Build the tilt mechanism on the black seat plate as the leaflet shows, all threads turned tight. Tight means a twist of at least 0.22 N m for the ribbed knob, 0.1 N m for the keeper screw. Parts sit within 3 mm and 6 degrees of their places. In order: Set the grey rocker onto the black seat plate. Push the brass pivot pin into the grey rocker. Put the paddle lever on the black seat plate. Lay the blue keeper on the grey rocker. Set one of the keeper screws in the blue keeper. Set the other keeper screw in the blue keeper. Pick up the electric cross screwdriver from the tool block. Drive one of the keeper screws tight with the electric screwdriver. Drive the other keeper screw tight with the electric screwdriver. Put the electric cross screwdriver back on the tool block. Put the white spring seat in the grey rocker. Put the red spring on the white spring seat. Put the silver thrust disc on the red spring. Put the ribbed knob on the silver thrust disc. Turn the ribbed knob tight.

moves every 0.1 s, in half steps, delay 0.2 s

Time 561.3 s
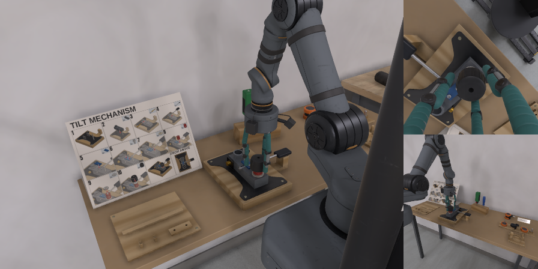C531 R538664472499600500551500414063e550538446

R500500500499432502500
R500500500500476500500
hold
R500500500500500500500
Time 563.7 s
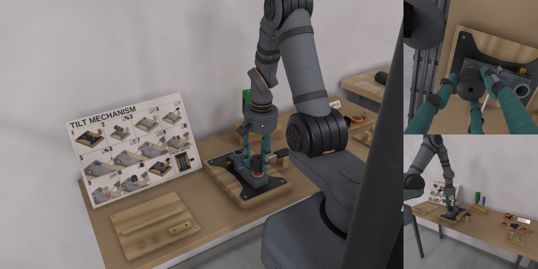C531 R538664472500600501402500517053e545538445

R500500500498610499500
R500500500498610499500
R500500500498610499500
R500500500498610499500
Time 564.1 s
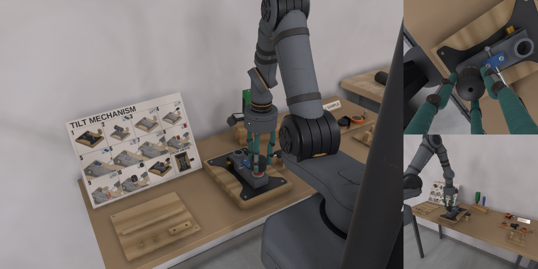C531 R538664472500600500446500584053e543538444

R500500500498610499500
R500500500498610499500
R500500500498610499500
R498500499498596499510
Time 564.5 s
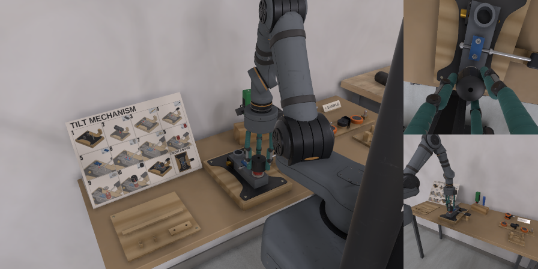C531 R538664472500600500525500597053e542539443

R500500500498516499500
R500500500500430500500
R500502500500388500500
R500502500500382500500
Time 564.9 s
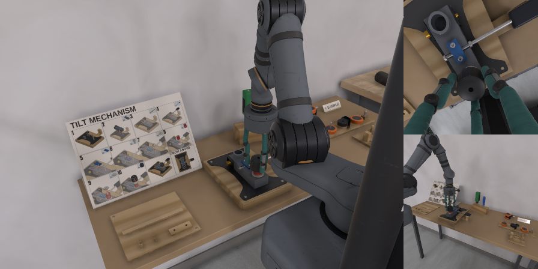C531 R538664472500600500572501570060e541539442

R500500500499380502500
R500500500499380502500e515494512
R502500501500382500500
R502500501502384501500
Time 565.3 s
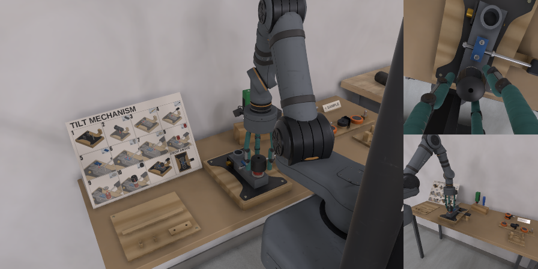C531 R538664472500600500494500600063e542539443

R498500499499382502500
R498500499499382502500
R502500501499382502500
R502500501499382502500
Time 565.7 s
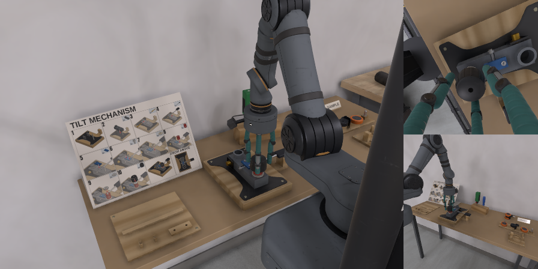C531 R538664472500600500419500559063e544538445

R500500500499382502500
R500500500502382501500
R500500500502382501500
R500500500499382502500
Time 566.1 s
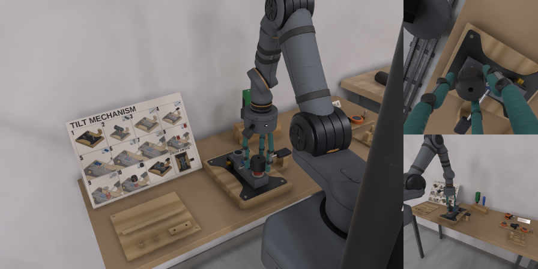C531 R538664472500600500403500474063e546538446

R500500500499382502500
R500500500500384500500
R500500500500382500500
R500500500500382500500
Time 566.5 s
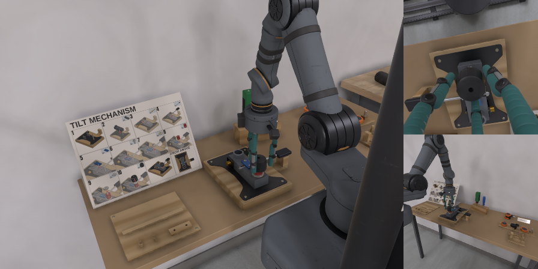C531 R538664472499600500459500409063e549538446

R500500500499382502500
R500500500499382502500
R502500501502380501500
R500500500502382501500
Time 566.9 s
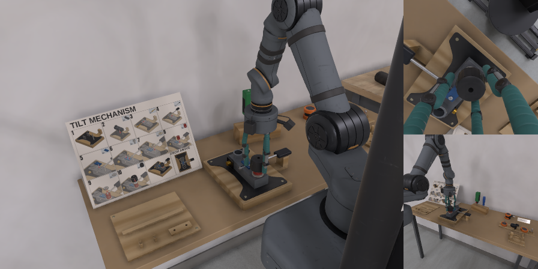C531 R538664472499600500544500410063e551538446

R500500500500382500500
R500500500500390500500
R500500500499430502500
hold
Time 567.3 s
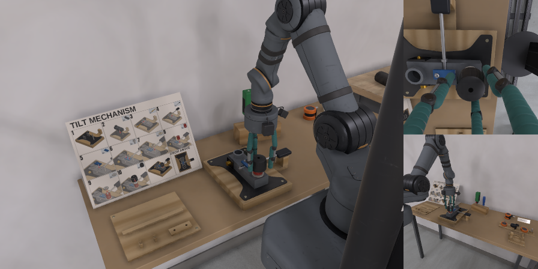C531 R538664472499600500598501478063e552539446

R500500500500498500500
hold
hold
R500500500500550500483
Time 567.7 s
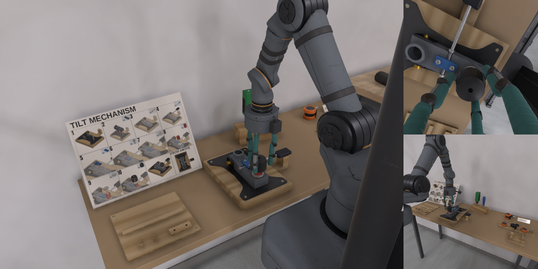C531 R538664472499600499600501509063e553539446

R500500500500598500500
R500500500500616500500
R500500500498618499500
R500500500498620499500
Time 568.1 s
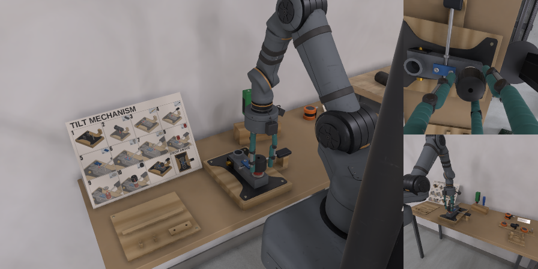C531 R538664472499600500597501474057e553539446

R500500500498618499500
R500500500498616499492
R500500500498618499500
R500500500498618499500
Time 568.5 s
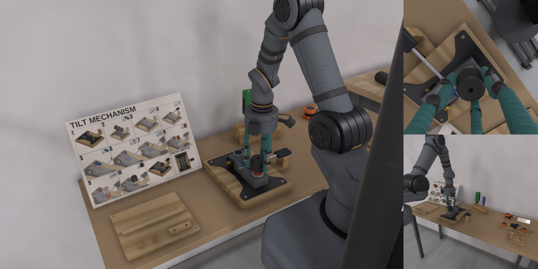C531 R538664472499600500541501409054e551538446

R500500500498618499500
R500500500498618499500
R500500500498616499500
R500500500498618499500
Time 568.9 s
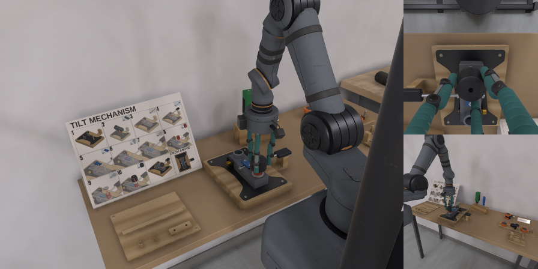C531 R538664472499600501456500410053e549538446

R500500500498618499500
R500500500498618499500
R500500500497618501500
R500500500497618501500
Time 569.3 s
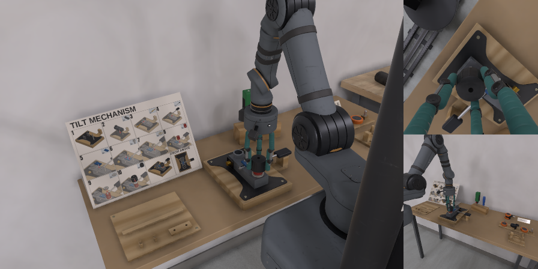C531 R538664472500600501403500476053e546538446

R500500500498614499500
R500500500498594499500
R500500500500572500500
R500500500500560500500
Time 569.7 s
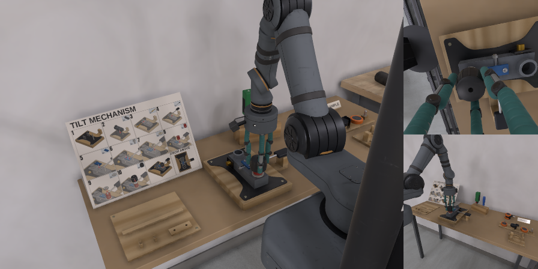C531 R538665472500600500419500559053e544538445

R500500500498558499500
R500500500498558499500
R500500500498560499500
R500500500500560500500
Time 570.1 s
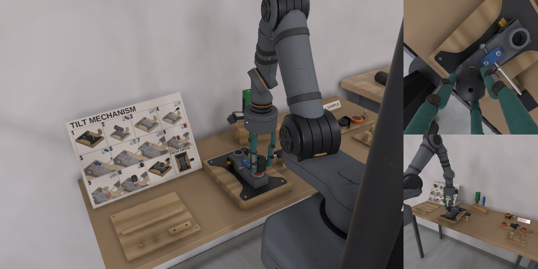C531 R538665472500600500457500590053e543538445

R500500500500558500500
R500500500498558499500
R500500500498556499500
R500500500498544499500
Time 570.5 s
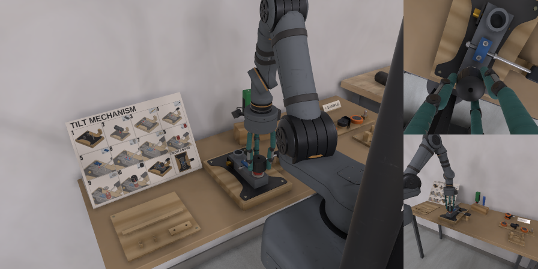C531 R538665472500600500500500600053e543538444

R500500500500480500500
hold
hold
hold
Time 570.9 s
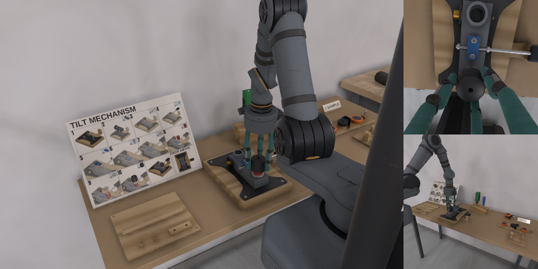C531 R538665472500600500519500598054e542539444

hold
R500500500500514500500
R500500500500532500500
R500500500500544500500
R500500500500542500500
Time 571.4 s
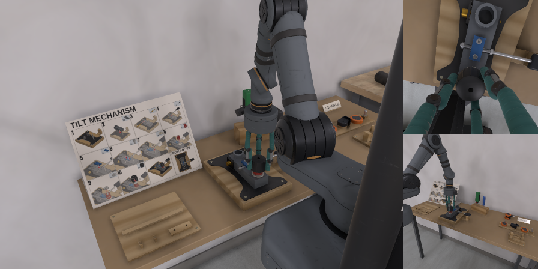C531 R538665472500600500516500599053e542539444

R500500500500528500500
hold
R500500500500506500500
hold
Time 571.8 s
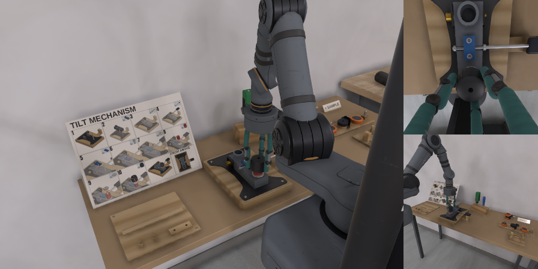C531 R538665472500600500539500592054e542539443

hold
R500500500500504500516
hold
hold
hold
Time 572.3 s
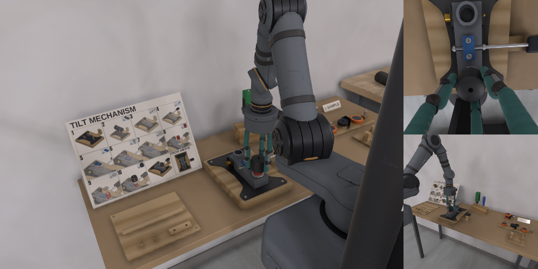C531 R538665472500600500540500592055e542539443

hold
hold
R500490500
R500472500
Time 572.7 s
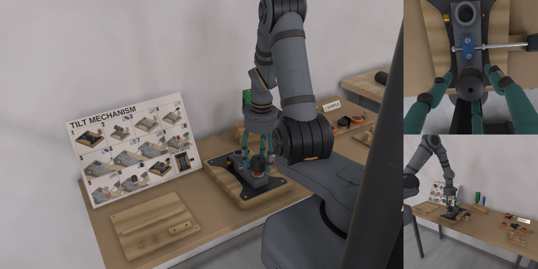C531 R538665472500600500542500591070e542539443

R500450500500500500530
R500428500
R501408498
R501394498
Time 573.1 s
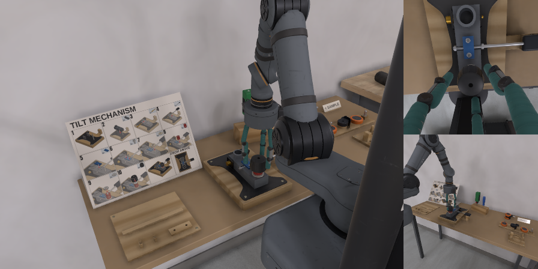C531 R538659472500600500542500591070e543536439

R501402498
R500426500
R499456502
hold
